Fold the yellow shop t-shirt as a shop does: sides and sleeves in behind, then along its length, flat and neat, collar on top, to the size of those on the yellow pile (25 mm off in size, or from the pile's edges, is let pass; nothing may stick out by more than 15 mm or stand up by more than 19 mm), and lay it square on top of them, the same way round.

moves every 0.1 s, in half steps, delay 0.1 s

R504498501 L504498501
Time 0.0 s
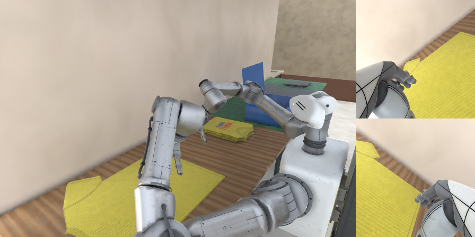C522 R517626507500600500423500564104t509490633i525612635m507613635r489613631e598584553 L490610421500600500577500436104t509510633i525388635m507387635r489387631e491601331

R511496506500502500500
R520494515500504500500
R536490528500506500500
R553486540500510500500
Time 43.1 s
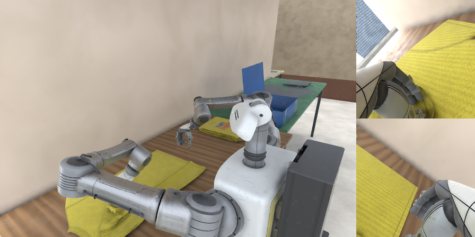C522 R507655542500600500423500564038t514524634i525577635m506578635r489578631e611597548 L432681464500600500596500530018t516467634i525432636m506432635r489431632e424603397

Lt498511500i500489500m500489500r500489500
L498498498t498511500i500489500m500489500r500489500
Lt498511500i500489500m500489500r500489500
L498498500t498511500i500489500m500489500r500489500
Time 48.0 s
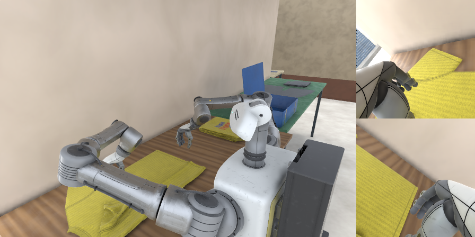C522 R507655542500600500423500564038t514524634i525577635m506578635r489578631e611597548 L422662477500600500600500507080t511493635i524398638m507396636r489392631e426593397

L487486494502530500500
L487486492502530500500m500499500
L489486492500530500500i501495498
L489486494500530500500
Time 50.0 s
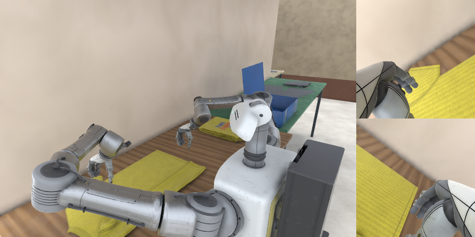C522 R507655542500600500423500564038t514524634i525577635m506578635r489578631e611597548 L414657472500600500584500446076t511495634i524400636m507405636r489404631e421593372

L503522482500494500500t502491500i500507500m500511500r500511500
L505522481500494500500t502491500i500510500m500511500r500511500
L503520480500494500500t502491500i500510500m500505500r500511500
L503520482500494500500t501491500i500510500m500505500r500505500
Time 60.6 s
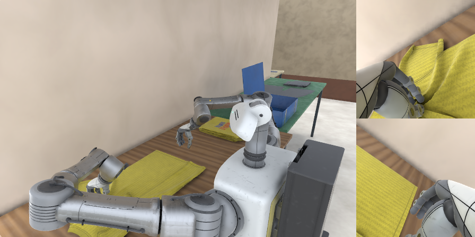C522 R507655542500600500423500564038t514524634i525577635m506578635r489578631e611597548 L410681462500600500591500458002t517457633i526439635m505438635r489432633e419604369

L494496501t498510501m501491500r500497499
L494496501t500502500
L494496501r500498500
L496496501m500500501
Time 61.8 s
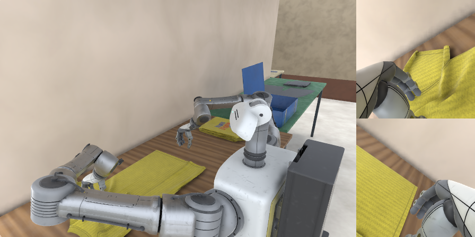C522 R507655542500600500423500564038t514524634i525577635m506578635r489578631e611597548 L404676466500600500591500458037t514476634i525423635m507423635r489422631e419602371

L484462510500510500500
L486454510502510500500
L491452507502510500500
L495450503500510500500
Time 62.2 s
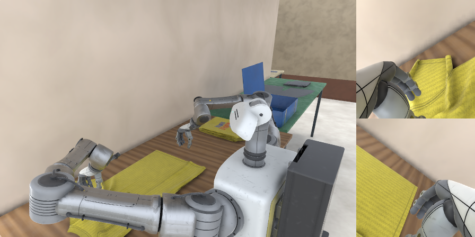C522 R507656542500600500423500564038t514524634i525577635m506578635r489578631e611597548 L401668468500600500587500451037t514476634i525423635m507423635r489422631e419599370

L498450502500510500500
L498452502500508500500
L498454500500508500500
L500462498
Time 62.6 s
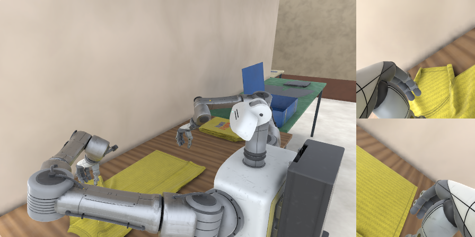C522 R507655542500600500423500564038t514524634i525577635m506578635r489578631e611597548 L400659469500600500584500446037t514476634i525423635m507423635r489422631e420596368

L500474498500504500500
L500486498
hold
hold
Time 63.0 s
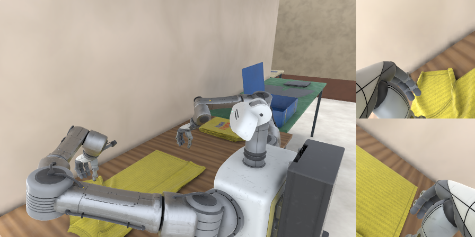C522 R507655542500600500423500564038t514524634i525577635m506578635r489578631e611597548 L400653469500600499582500443037t514476634i525423635m507423635r489422631e421594367

hold
R489498504 L495498503502496500500t500498500i500503500m500504500r500504500
R476498515 L486500510502490500500t501496500i500505500m500505500r500505500
R460500524 L477502519500484500500
R449502533 L468502524500480500500t501497501
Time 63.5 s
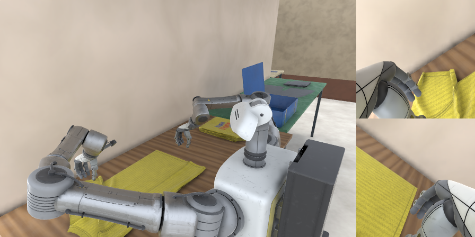C522 R505655543500600500423500564038t514524634i525577635m506578635r489578631e609597548 L399653470500600500583500445035t514475634i525424635m507425635r489424631e421594369

R442504536 L466504527500478502500t500497500i500502500m500501500
R440506534 L464506527500476502500t501489497i499507498m500504498
R444508534 L464508527500474502500t500499500i500501500m500501500
R447508532 L464510527500474502500i500498501m500499501
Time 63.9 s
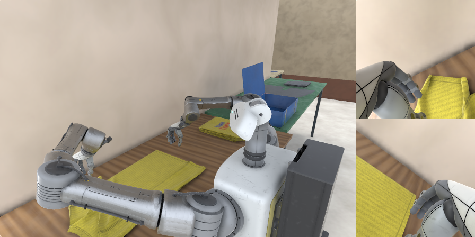C522 R494656551501600500423501564038t514524634i525577635m506578635r489578631e598601551 L392655476500600500591500458026t515471634i525429635m507428635r489427631e421595379

R449512533 L466512527502474502500i501496501m500498501
R451514531 L466514527502476502500
R455516530 L464516525500476500500
R457516530 L464518525500474500500
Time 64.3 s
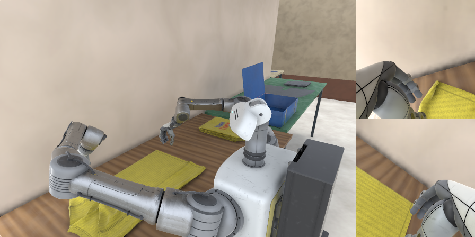C522 R482659558501600500423501564038t514524634i525577635m506578635r489578631e587605552 L384657482500600500597500476026t515470634i525428636m507428635r489427631e423597390

R459518528 L464520525502474502500
R462518527 L466522525500476502500
R466522525 L466526525500476502500
R468528526 L466530525502478502500
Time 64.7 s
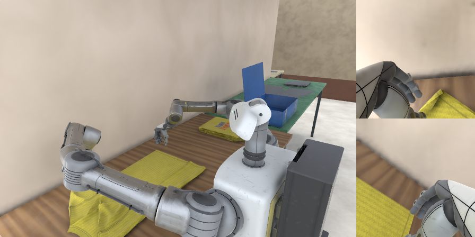C522 R472664566501600500423501564038t514524634i525577635m506578635r489578631e579609552 L375663489501600500600499497026t515470634i525428635m507428635r489427631e426602404

R470538522 L468540524502480502500
R475542518 L471548520500482502500
R482538513 L478542515500484502500
R489526508 L487530508502490502500
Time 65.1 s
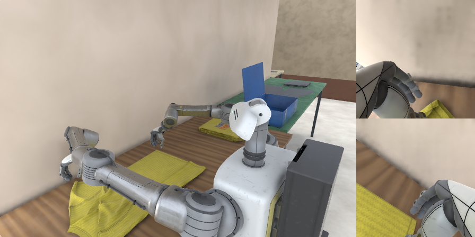C522 R465672571501600500423501564038t514524634i525577635m506578635r489578631e572614551 L367671494501600500599499513026t515470634i525428635m507428635r489427631e434610420

R496510501 L496514501502496502500
hold
hold
hold
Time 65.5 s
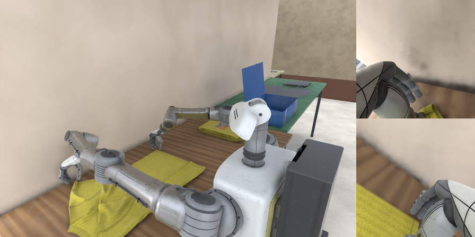C522 R463676573500600500423500564038t514524634i525577635m506578635r489578631e570616551 L365676496501600500598499518026t515470634i525428635m507428635r489427631e439614427

hold
hold
L505496493
R499496494 L505496491
hold
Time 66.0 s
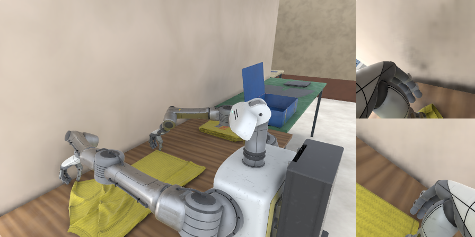C522 R463676573500600500423500564038t514524634i525577635m506578635r489578631e570616551 L365676496500600500598500518026t515470634i525428635m507428635r489427631e438614426

hold
R500498498
hold
R500504498 L505504497
R504516499 L506516499
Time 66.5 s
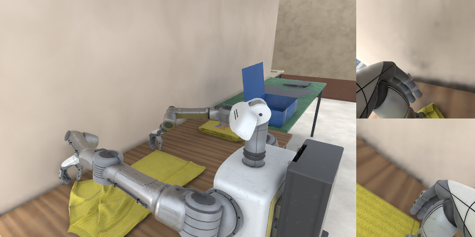C522 R463676572500600500423500564038t514524634i525577635m506578635r489578631e570616551 L365676496500600500598500518026t515470634i525428635m507428635r489427631e438614425

R506524499 L508524499
R504524499 L506524499
R501518496 L505518497
R501512496 L503512494
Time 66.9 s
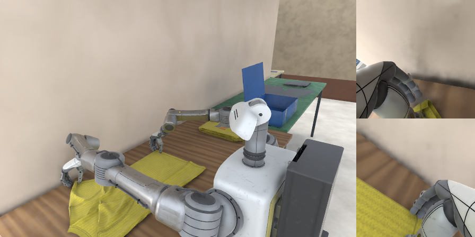C522 R464680572500600500423500564038t514524634i525577635m506578635r489578631e570618551 L366680496500600500598500518026t515470634i525428635m507428635r489427631e439616427

R501506496 L503506492
R500504498 L503504494
L503502494
hold
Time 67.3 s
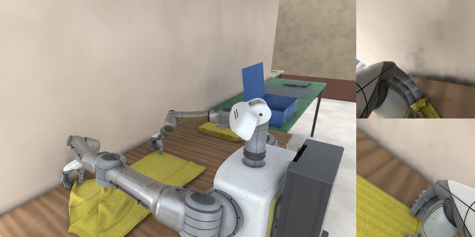C522 R464682572500600500423500564038t514524634i525577635m506578635r489578631e570619551 L366682496500600500598500518026t515470634i525428635m507428635r489427631e439618427

hold
R503504496t500501500m500499500r500499500 L505502495t500498500i500501500m500501500r500501500
R505504495t501505500i500496500m500496500r500496500 L507502495t501495500i500505500m500505500r500505500
R507504493 L507502495
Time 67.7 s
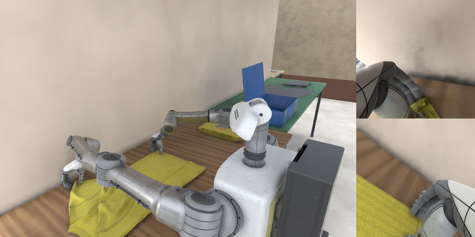C522 R464682572500600500423500564038t514524634i525577635m506578635r489578631e570619551 L366682496500600500598500518026t515470634i525428635m507428635r489427631e439618427

R507504493t501504500i500496500m500496500r500496500 L507502497t501496500i500505500m500505500r500505500
R507504493t501504500i500496500m500496500r500496500 L507502497t501496500i500505500m500505500r500505500
R505504493i500496500m500496500r500496500 L507502497t501496500i500505500m500505500r500505500
R505504491t500503500i500496500m500496500r500496500 L507502495t501496500i500505500m500505500r500505500
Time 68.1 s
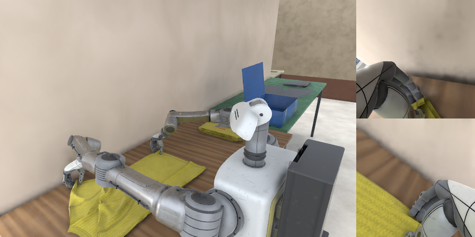C522 R465682571500600500423500564027t515530634i525573635m506573635r489573631e571619551 L367682496500600500598500518014t516465634i525434636m507435635r489433631e438618427

R505504491t500503500i500496500m500496500r500496500 L507502495t501496500i500506500m500505500r500505500
R507504493i500496500m500496500r500496500 L507502497t501496500i500506500m500505500r500505500
R507504493t500502500i500496500m500496500r500496500 L507502497t501496500i500506500m500506500r500505500
R507504493t500502501i500496500m500496500r500496500 Lt501496500i499506499m500506499r500505500
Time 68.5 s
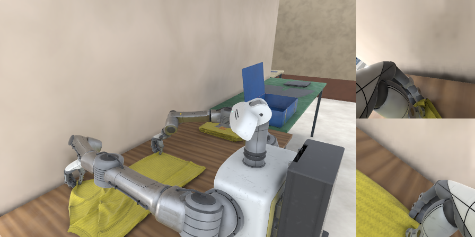C522 R466682570500600500423500564017t516534634i525568635m506568635r489567631e572618552 L368682496500600500598500518004t517461634i525441636m507441636r489440632e438617426

R507504493i500496500m500496500r500496500 Lt501496500i499507498m500506499r500505500
R507504493t500502501i500496500m500496500r500495500 Lt500498500i499505499m500504499r500506500
R507504493t500502500i500495500m500496500r500495500 Lt501486495i498510496m499506497
Rt500503500i500495500m500495500r500495500 Lt503472489i495517493m499510495
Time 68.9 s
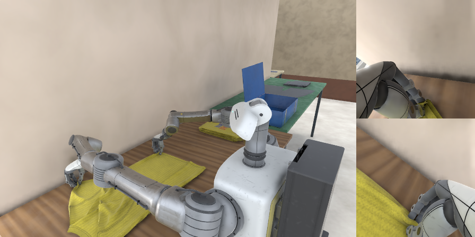C522 R467682569500600500423500564008t517539634i525563635m506563635r489562631e573618552 L368682496500600500598500518000t517460635i526444636m507444637r489446632e437617425

Ri500495500m500495500r500495500 Lt505463482i494522490m499513493
Rt500503501i500495500m500495500r500495500 Lt505463482i496522490
Rt501503501i500494500m500494500r500495500 Lt505464482i498524489
Rt501505500i500493499m500494499r500495500 Lt505464482
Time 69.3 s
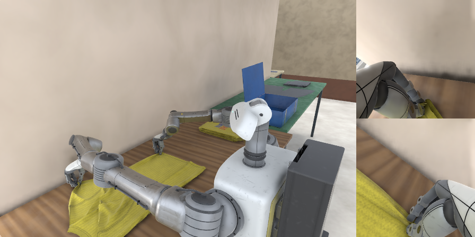C522 R467682569500600500423500564002t517541634i525559636m506559636r489556631e574618552 L368682496500600500598500518000t517458635i524444636m508445636r489449632e437617425

Rt501507499i500493498m500493499 Lt505464482m497513493
Rt502516495i497490496m500494497 Lt505464482
Rt504530488i495483493m499490495 Lt505464482
Rt505540480i493478489m499487492 Lt505464482
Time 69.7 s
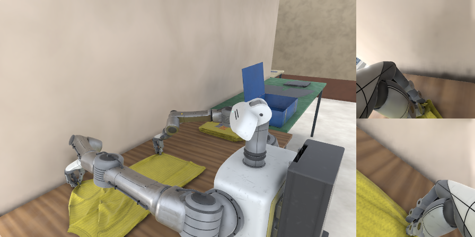C522 R467682569500600500423500564000t517541636i526556636m507557637r489551631e574618552 L368682496500600500598500518000t517458634i525445636m507445636r489449632e437617425

Rt505539480 Lt505464482
Rt505539481 Lt505465482
Rt505539480i493479490 Lt504465482
Rt505539480 Lt504465482
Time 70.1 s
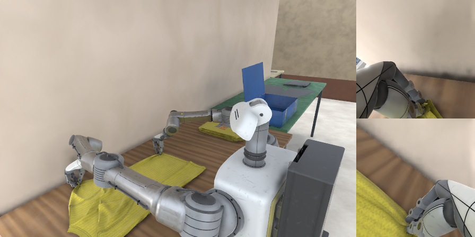C522 R467682569500600500423500564000t517542635i527555636m510557636r489551631e574618552 L369682496500600500598500518000t517458634i525445636m506446636r489449632e437617425

Rt505539481 Lt504465482
Rt505538481m496487494 Lt504465482
Rt505538481 Lt504465482
R502506498500500500500t505538481 Lt504465482
Rt505538481 Lt504465482
Rt505538481 Lt504465482
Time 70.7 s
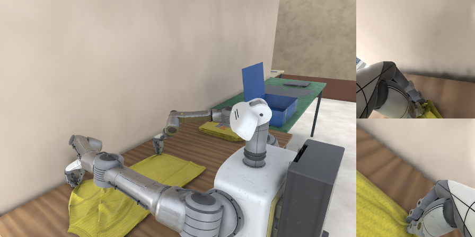C522 R467682569500600500423500564000t517542635i526555636m507557636r489551631e574618552 L369682496500600500598500518000t517458634i525445636m506446636r489449632e437617425

Rt505538481 Lt504465482
Rt505538481 Lt504465482
Rt505538481 Lt504465482
Rt505538481 Lt504465482
Rt505538481 Lt504465482
Rt505538481 Lt504465482
Rt505538481 Lt504465482
Rt505538481 Lt504465482
Rt505538481 Lt504465482
Rt505538481 Lt504465482
R500504498t505538481 L501498496t504465482
R500498498t505538481 L501490496t504465482
R502492498t505538481 L499480496502500502500t504465482
R502488498t505538480m499487493 L497468493503500505500t504465482
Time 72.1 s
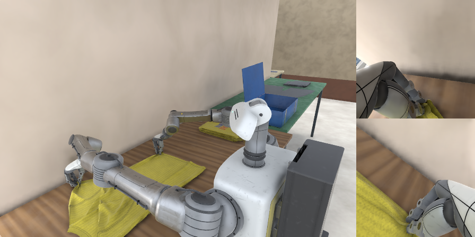C522 R467682569500600500423500564000t517542635i526555636m507556636r489551631e574618552 L368682496500600500598500518000t517458634i525445636m506446636r489449632e437617425

R503484496t505538480 L496454489505500507500t504465482
R505482497t505538481 L496446489507500507500t504465482
R505480497t505538481 L496440489507500507500t504465482
R505480497t505538481 L498434490505500507500t504465482
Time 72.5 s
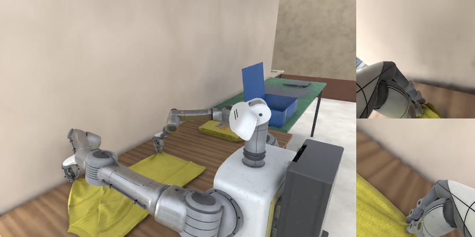C522 R468679569500600500423500564000t517543635i526555636m509556636r489551631e575616552 L366672495495600504598504518000t517458634i525445636m506446636r489449632e434611420

R507480495t505538481 L502432488505500507500t504465482
R509480493t505538481 L506436489505500505500t504465482
R507480493t505538481 L506442487504504503500t504465482
R507482495t505538481 L506452487501512504500t504465482
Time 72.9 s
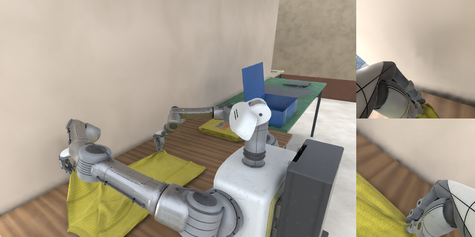C522 R469675568500600500423500564000t517543635i526555636m509556636r489551631e576614552 L366658494490599508598508518000t517458634i525445636m506446636r489449632e431602414

R507486495t505538481 L510460485499516504500t504465482
R507488493t505538481 L517466482500514502500t504465482
R507490493t505538481 L517472484500510500500t504465482
Rt505538481 L510486489t504465482
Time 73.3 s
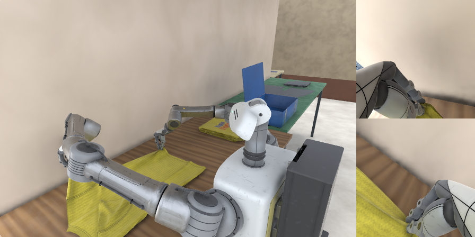C522 R471672568500600500423500564000t517543635i526555636m509556636r489551631e578613552 L369650491489599509599511508000t517457634i525445636m506446636r489449632e428596406

Rt505538481 Lt504465482
Rt505538481 L502500498t504465482
Rt505538481 Lt504465482
Rt505538481 Lt504465482
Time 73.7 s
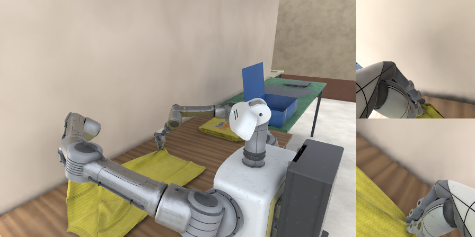C522 R471672567500600500423500564000t517543635i526555636m509556636r489551631e578613552 L370649491489599509599510507000t517457634i525445636m506446636r489449632e428594404

Rt505538481 Lt504465482
Rt505538481 Lt504465482
Rt505538481 Lt504465482
Rt505538481 Lt504465482
Rt505538481 Lt504465482
Rt505538481 Lt504465482
R501496496t505538481 L505494493500502500500t504465482
R505492495t505538481 L514482486498506500500t504465482
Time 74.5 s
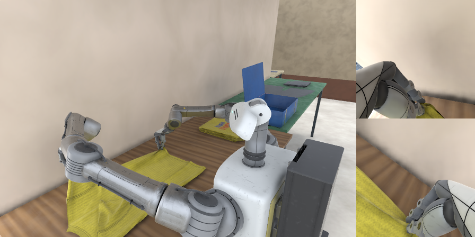C522 R471672567500600500423500564000t517543635i526555636m509556636r489551631e578613552 L370649491489599509599510507000t517457634i525445636m506446636r489449632e428594404

R509490491t505538481 L524470477498512500500t504465482
R512486488t505538481 L533460469498516500500t504465482
R514486486502500502500t505538481 L542458462498518500500t504465482
R516486486503500505500t505538481 L549460459496518497500t504465483
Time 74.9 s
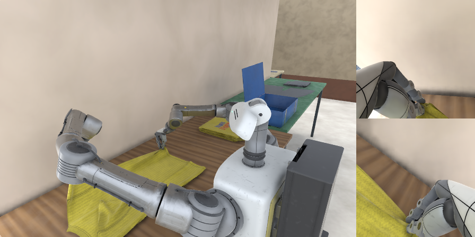C522 R472671566500600500423500564000t517543635i526555636m509556636r489551631e580612552 L374644487490599508599511499000t517457634i525445636m506446636r489449632e426590396

R516490486505500507500t505538481 L553464455496518497500t504465483
R517492484505500507500t505538481 L553470453496520499500t504465482
R518492485505500505500t505538481 L556478452496520497500t504465482
R518492485503500505500t505538481e512492500 L556484450496520497500t504465482
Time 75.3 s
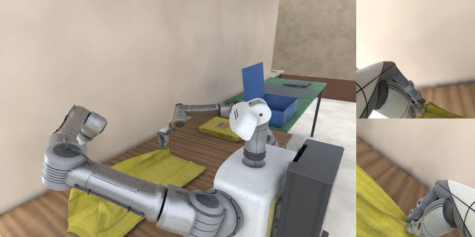C522 R476669563495600504423494564000t517543635i526555636m509556636r489551631e585610553 L386636476490599507598511483000t517457634i525445636m506446636r489449632e425584382

R518496485503500505500t505538481e518490499 L556488450496520497500t504465483
R517498484505500505500t505538481 L558494452496520497500t504465483
R518498485505500505500t505538481 L558500452496522497500t504465483
R518496485505500507500t505538481 L556500452496522499500t504465482
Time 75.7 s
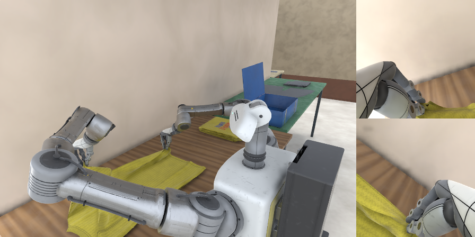C522 R479668561492599507423489563000t517543635i526555636m509556636r489551631e589608552 L397634467492599506595510470000t517457634i525445636m506446636r489449632e425582368

R518498485505500507500t505538481 L556504452496520499500t504465482
R518498485505500505500t505538481 L555508454498520498500t504465482e503496450
R518500485505500505500t505538481 L553514453498520498500t504465482
R518502485505500507500t505538481 L553518453498520500500t504465482
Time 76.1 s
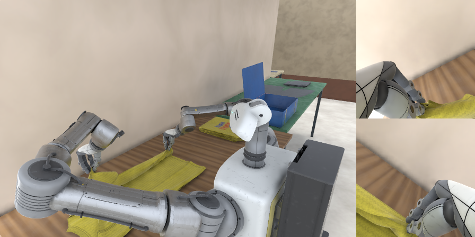C522 R483668557487598511424483563000t517543635i526555636m509556636r489551631e594607552 L410636456493600506588509454000t517457634i526445636m506446636r489449632e425581356

R518504485503500507500t505538481 L553524455498520500500t504465482
R518506485503500505500t505538481 L551528459498520500500t504465483
R518508487505500505500t505538481 L549534459498520500500t504465483
R516506486505500505500t505538481 L544534462498520500500t504465482
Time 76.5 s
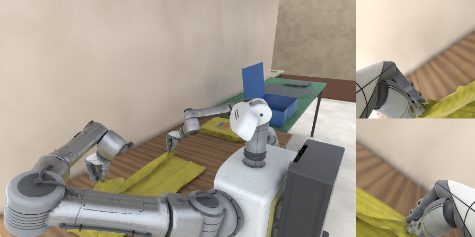C522 R487669555482597514425477562000t517543635i526555636m509556636r489551631e598607552 L421642447492600506580510441000t517457634i526444636m506446636r489449632e427582345

R514504486505500505500t505538481 L538532465498518500500t504465482
R514506488503500505500t505538481 L532526473498514500500t504465482
R511504492t505538481 L523520479498510498500t504465482
Rt505538481 L512510490t504465482
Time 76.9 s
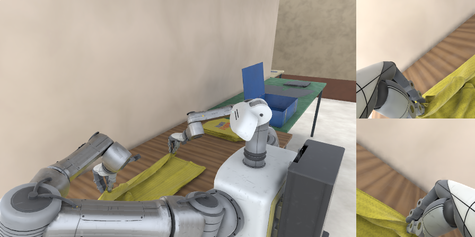C522 R489670552479596517426473561000t517543635i526555636m509556636r489551631e601608552 L428648441492600506573509433000t517457634i526444636m506446636r489449632e428585337

Rt505538481 L505500497500502500500t504465482
Rt505538481 L502498500t504465482
Rt505538481 Lt504465482
R500498498502500500500t505538481 Lt504465482
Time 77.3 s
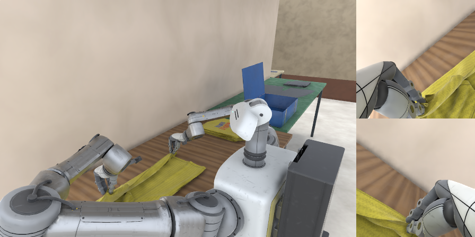C522 R490671552479596517426473561000t517543635i526555636m509556636r489551631e602608552 L429649440493600506572509431000t517457634i526444636m506446636r489449632e428585336

Rt505538481 Lt504465482
Rt505538481 L500498500t504465482
Rt505538481 L500498502t504465482
Rt505538481 Lt504465482
